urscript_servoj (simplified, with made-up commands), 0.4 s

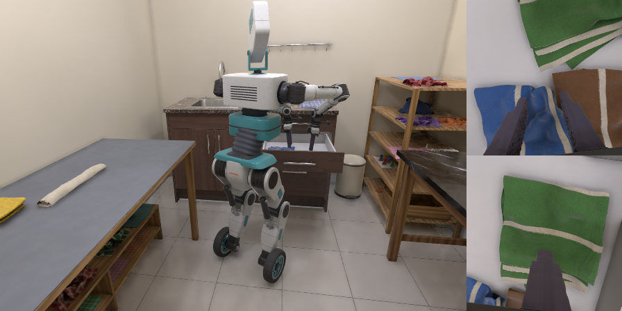R joints 88 28 -122 80 -84 50 112, 520 -157 702, 6 11 -99, -88 -46 -10, 0. L joints 73 9 -100 68 75 -65 -7, 526 7 701, 12 -8 -99, -94 -34 -8, 45. Torso joints 321. Base. Camera -1263 -846 1351, 74 57 -35, 60 -80 -2
right: servoj([1.5288, 0.4814, -2.1375, 1.3884, -1.4629, 0.8639, 1.9634])
right: rq_move(255)
left: servoj([1.2796, 0.1588, -1.7517, 1.1839, 1.3081, -1.1291, -0.1193])
left: rq_move(165)
set_torso([0.321])
set_base([0.000, 0.000, 0.0000])

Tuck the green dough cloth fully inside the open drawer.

right: servoj([1.5568, 0.5700, -2.1703, 1.4265, -1.4288, 0.9411, 1.8908])
left: servoj([1.2665, 0.0346, -1.7457, 1.0544, 1.3795, -1.1387, -0.1867])
left: rq_move(149)
set_torso([0.320])
set_base([0.000, 0.000, 0.0001])
